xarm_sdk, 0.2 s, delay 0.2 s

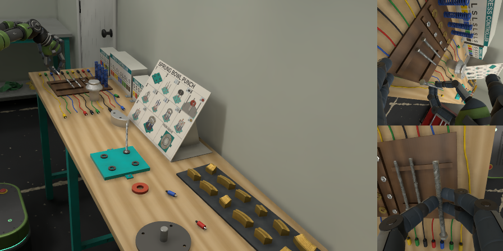R 469 61 106, 14 0 -99, -99 -4 -14, 2, tips 0 -10 144, 12 9 146, -12 9 146. L 492 196 166, 50 -62 -61, 43 -43 79, 126, tips 0 75 145, 12 -74 147, -12 -74 147. Base. Camera 63 -1888 783, 48 76 -44, 87 -49 9
right.set_servo_cartesian([468.8, 61.0, 105.6, -171.7, -0.1, -87.8])
right.set_gripper_position(15)
right.move_thumb(0.0, -10.2, 144.5)
right.move_index(11.5, 9.1, 146.3)
right.move_middle(-11.5, 9.1, 146.2)
left.set_servo_cartesian([492.5, 195.8, 166.5, 127.5, 3.1, 40.9])
left.set_gripper_position(850)
left.move_thumb(0.0, 75.2, 145.4)
left.move_index(11.5, -74.1, 146.5)
left.move_middle(-11.5, -74.1, 146.5)
base.move(0.0, 0.0, 0.0)

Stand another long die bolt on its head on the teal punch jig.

right.set_servo_cartesian([463.0, 61.2, 120.1, -172.1, 0.2, -87.8])
right.set_gripper_position(0)
right.move_thumb(0.0, 4.2, 137.7)
right.move_index(11.5, -1.5, 142.1)
right.move_middle(-11.5, -2.0, 141.4)
left.set_servo_cartesian([493.1, 196.0, 166.2, 127.5, 3.1, 41.0])
base.move(0.0, -0.1, 0.0)
